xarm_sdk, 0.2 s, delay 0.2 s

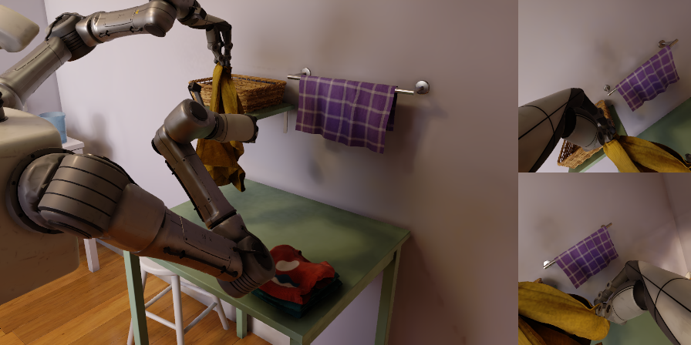R 629 -67 347, 70 57 -42, 63 -78 -1, 0, tips 17 43 135, 27 54 136, 2 52 136, -11 49 130. L 666 32 512, 26 3 -96, -96 2 -26, 0, tips 18 -47 134, 27 -54 136, 7 -59 136, -11 -51 132. Base. Camera -204 -814 662, 72 59 -36, 64 -77 0
right.set_servo_cartesian([629.0, -67.0, 347.1, -178.3, -64.9, 37.1])
right.set_gripper_position(0)
right.move_thumb(17.3, 43.4, 134.7)
right.move_index(26.8, 54.2, 135.8)
right.move_middle(2.3, 51.9, 135.9)
right.move_ring(-11.2, 49.2, 130.0)
left.set_servo_cartesian([665.6, 32.3, 512.5, -164.8, 1.8, -90.7])
left.set_gripper_position(0)
left.move_thumb(18.0, -47.2, 133.6)
left.move_index(27.3, -54.5, 135.9)
left.move_middle(6.9, -58.9, 136.4)
left.move_ring(-11.2, -51.4, 131.5)
base.move(0.0, 0.0, 0.0)

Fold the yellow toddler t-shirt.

right.set_servo_cartesian([620.6, -70.4, 359.3, -191.7, -57.6, 54.0])
right.move_thumb(21.3, 73.3, 120.7)
right.move_index(20.5, 35.9, 127.9)
right.move_middle(5.1, 41.8, 130.3)
right.move_ring(-11.1, 51.3, 130.9)
left.set_servo_cartesian([654.4, 48.9, 511.2, -165.0, 2.1, -97.2])
left.move_thumb(21.0, -73.6, 120.4)
left.move_index(20.7, -35.8, 127.3)
left.move_middle(6.0, -46.9, 130.3)
left.move_ring(-11.2, -51.5, 131.5)
base.move(-0.1, 0.1, 0.0)
